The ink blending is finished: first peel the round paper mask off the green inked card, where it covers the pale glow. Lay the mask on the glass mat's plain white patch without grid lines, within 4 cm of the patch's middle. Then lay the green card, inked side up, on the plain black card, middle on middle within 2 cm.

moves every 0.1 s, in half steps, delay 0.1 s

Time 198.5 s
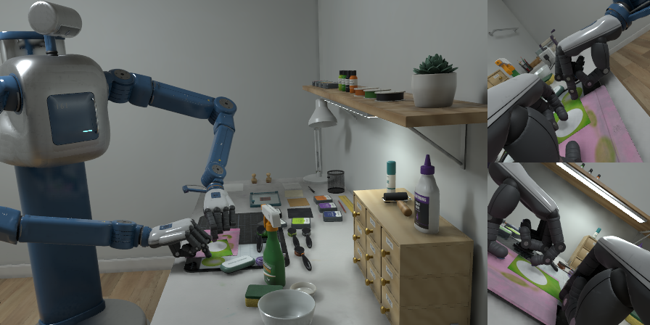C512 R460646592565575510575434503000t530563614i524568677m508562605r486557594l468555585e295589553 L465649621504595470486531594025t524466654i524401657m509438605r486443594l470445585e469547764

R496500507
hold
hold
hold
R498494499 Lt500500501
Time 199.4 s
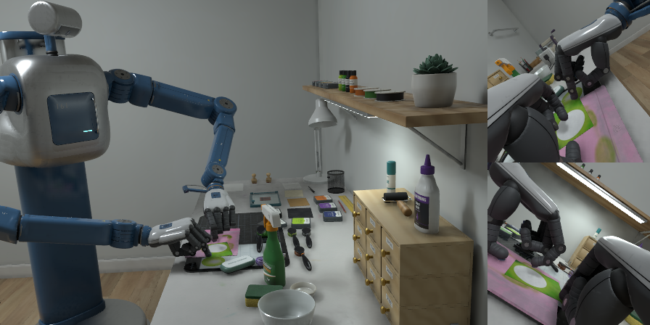C512 R459645591565575510575434503000t530563614i524568677m508562605r486557594l468555585e295589553 L465649621504595470486531594025t524466655i524401657m509438605r486443594l470445585e469547764

R499502496
R498502499
R498502499
hold
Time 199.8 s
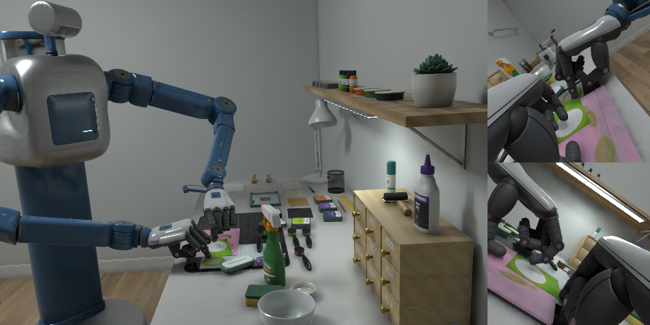C512 R459646591565575510575434503000t530563614i524568677m508562605r486557594l468555585e295590553 L465649621504595470486531594025t523466655i524401657m509438605r486443594l470445585e469547764

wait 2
R498500501
R498500506
R498498508
R498498508
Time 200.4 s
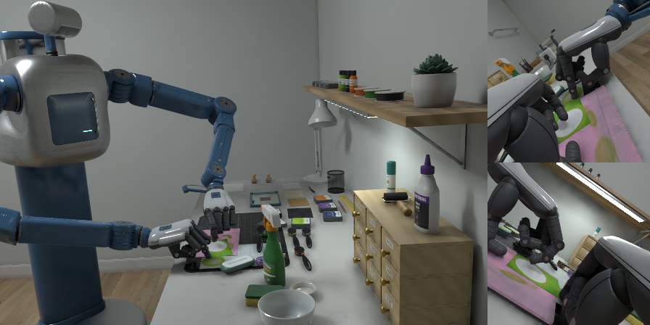C512 R459646591565575510575434503000t530563614i524569677m508562605r486557594l468555585e295590554 L465649621504595470486531594025t523466655i524401657m509438605r486443594l470445585e469547764

R498500508
R498498508i500498499
R498498508
Ri500497499 Lt500500499
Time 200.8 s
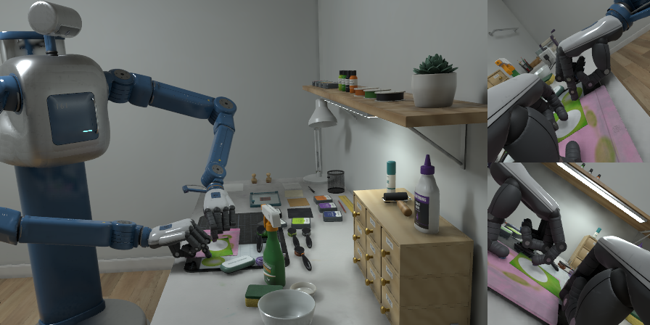C512 R459646592565575510575434503000t530563614i524569677m508562605r486557594l468555585e295590554 L465649621504595470486531594025t523466655i524401657m509438605r486443594l470445585e469547764

hold
Ri501496499
Ri500498499 Lt500501500
L499498498500500500500
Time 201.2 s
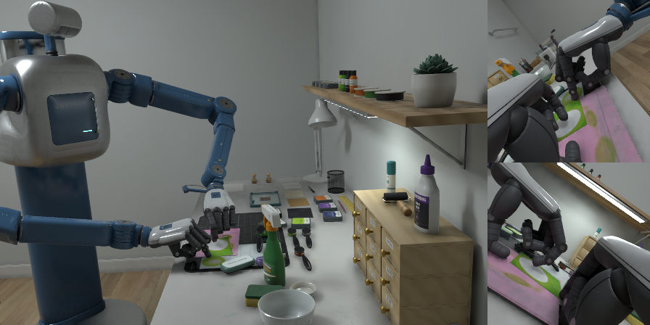C512 R459646592565575510575434503000t530563614i524568677m508562605r486557594l468555585e295590554 L465649621504595470486531594025t523466654i524401657m509438605r486443594l470445585e469547764

L504498493502498501500
Ri500501500 L508498488504496501500t500500501
R498498501 L509498484t500499500
Ri500502501 L504498485502498499500
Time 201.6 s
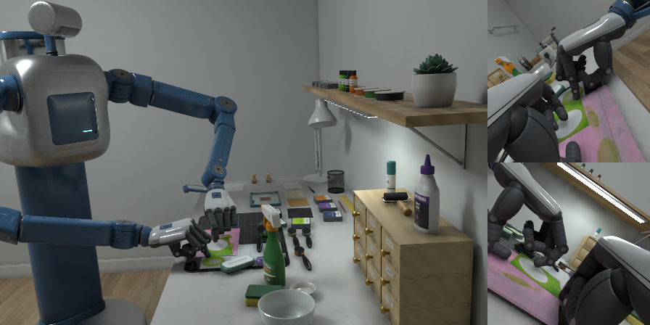C512 R460646592565575510575434503000t530562614i525566676m508562605r486557594l468555585e295590554 L467649620504596471485529594026t524467654i524401657m509438605r486443594l470445585e470546762

L502496486t500499500
Ri499503501 L500496485
R498498501i499501500 L499496487498500499500
L499494487494500500500
